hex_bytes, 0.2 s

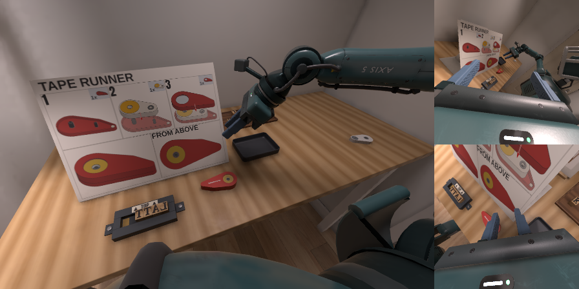R 32 255 348, -60 79 11, 20 1 98, 33. L -421 65 43, 73 11 68, 65 -44 -62, 110. Base. Head -19 42. Camera 393, 0 67 75, 100 0 0

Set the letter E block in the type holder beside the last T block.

6D595874377C83588DB31800800800800800800000800800800800800
